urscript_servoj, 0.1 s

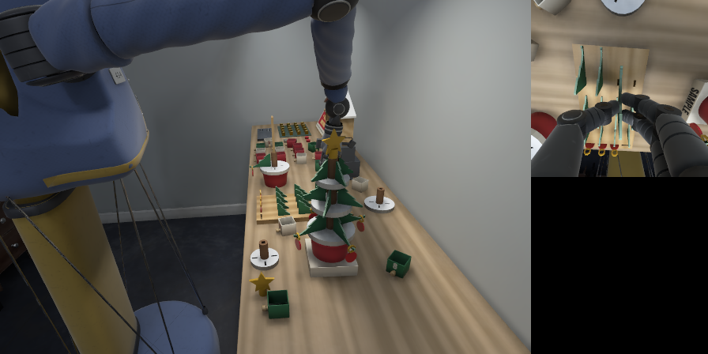R joints 100 21 -123 94 -61 15 -96, 757 -80 128, -14 2 -99, -21 -98 1, 0, tips 0 -10 176, 15 11 177, -15 11 177. Torso joints 795. Base. Camera 356 -969 611, 19 88 -43, 97 -23 -6
servoj([1.7440, 0.3702, -2.1460, 1.6377, -1.0730, 0.2610, -1.6816])
rq_move(255)
set_thumb([0.000, -0.010, 0.176])
set_index([0.015, 0.011, 0.177])
set_middle([-0.015, 0.011, 0.177])
set_torso([0.795])
set_base([0.000, 0.000, 0.0000])

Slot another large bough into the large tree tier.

servoj([1.7675, 0.3865, -2.1381, 1.7200, -1.0781, 0.2252, -1.6299])
set_thumb([0.000, 0.009, 0.166])
set_index([0.015, -0.005, 0.170])
set_middle([-0.015, -0.003, 0.171])
set_torso([0.793])
set_base([0.000, 0.000, -0.0003])
